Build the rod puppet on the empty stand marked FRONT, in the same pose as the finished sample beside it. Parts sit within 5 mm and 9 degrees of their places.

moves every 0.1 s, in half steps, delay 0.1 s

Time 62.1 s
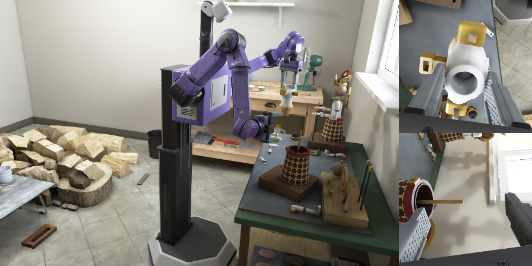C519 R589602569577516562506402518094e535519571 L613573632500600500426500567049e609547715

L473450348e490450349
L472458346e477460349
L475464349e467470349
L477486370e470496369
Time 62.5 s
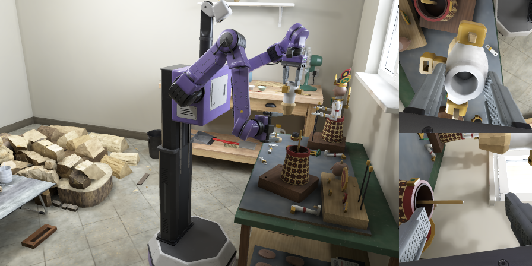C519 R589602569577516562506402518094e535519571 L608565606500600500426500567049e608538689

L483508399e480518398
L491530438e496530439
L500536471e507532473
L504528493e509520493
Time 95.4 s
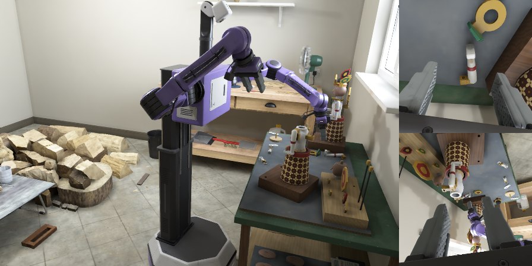C519 R556556534543581540422511561041e468566515 L681650668528596507520487597069e612565720

L524560510
L512536505
hold
hold
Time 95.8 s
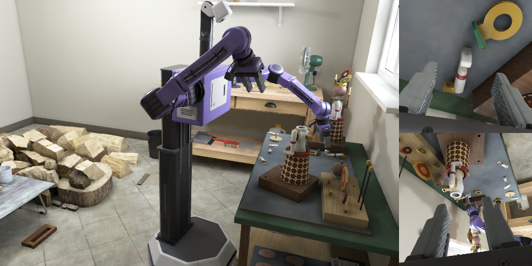C519 R556556534543581540422511561041e468566515 L686661670528596507499493600069e614570715

L500500500
hold
hold
hold
L505528503500498500464
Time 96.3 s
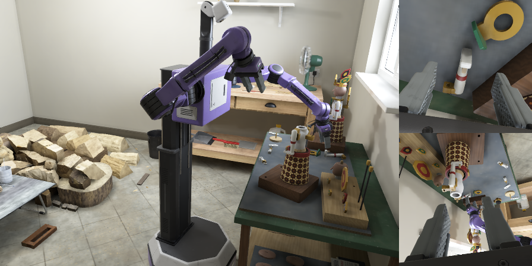C519 R556556534543581540422511561041e468566515 L686661670529596507499493600069e614570715

L512554505
L516568506e505542474
L518564505
L516550504
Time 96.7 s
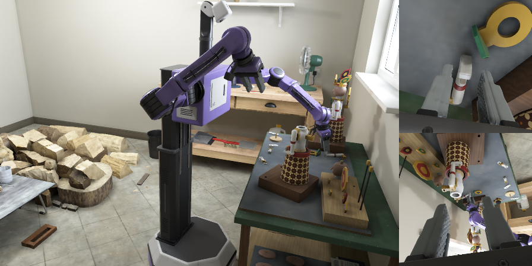C519 R556556534543581540422511561041e468566515 L688670671528596507499493600033e615574712

L511536503
L506520500
hold
hold
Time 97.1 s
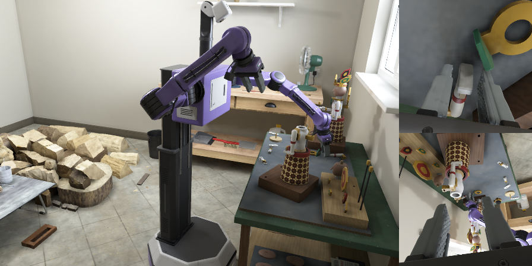C519 R556556534543581540422511561041e468566515 L690676672528596507499493600033e615579708

hold
L500500500499500498467
hold
hold
hold
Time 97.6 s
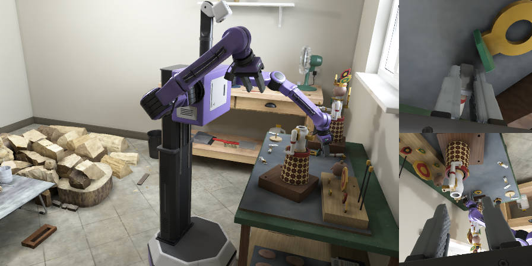C519 R556556534543581540422511561041e468566515 L690676671529595507499493600016e615579708

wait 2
L500472500
L497442497
L489406484
L475386470501500502500e491442534
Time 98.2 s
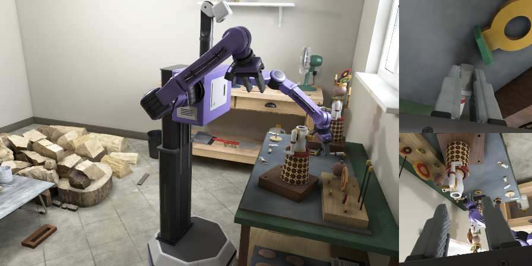C519 R556556534543581540422511561041e468566515 L690674671529595507499493600016e615577710

L461374449
R502500501500500500527 L448372431501502502500
R523502516499498498500 L440374419499510502500
R549506534497492497500 L437382416495522504500e489452513
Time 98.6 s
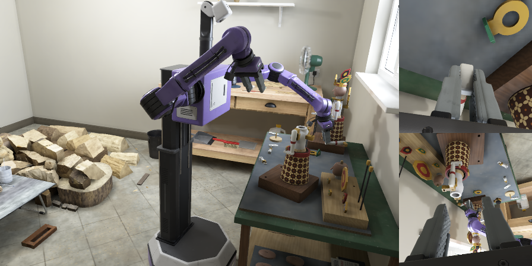C519 R556556534543581540422511561041e469566515 L684652664529595507499493600016e614566715

R581510561493482491500 L442398418488544503500
R607510578490472486500 L451418428482566503500
R625512592486464479500 L460434438477582500500
R630512597485460475500 L464442444474588495500
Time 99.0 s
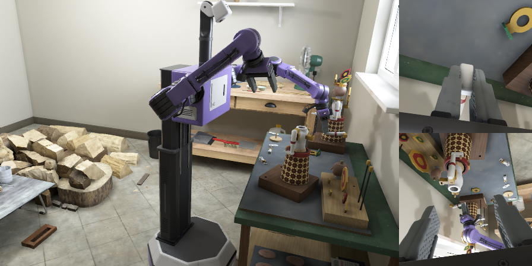C519 R568558542543580542417516554068e479565513 L674633650528596495521498598016e611559719

R633514598485458475500 L467446447472590489500
R630514597485460475500 L469448448470588483500e482528547
R630518597488470480500 L470450452471586477500e483532542
R633520598492480486500 L471452456469584471500
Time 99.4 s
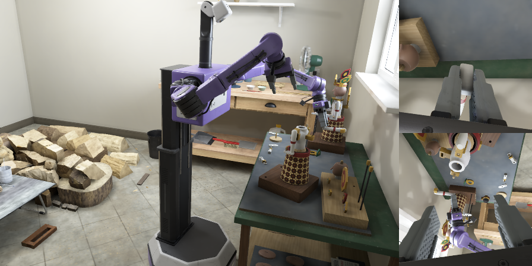C519 R590560559543579545410532530068e500564514 L668624640522592467568510573016e608562727

R633524598 L471452456468582465500
R630526597498496494500 L471450456467578462500
R624534595 L471448454463574456500
R616542590 L468444453462572452500
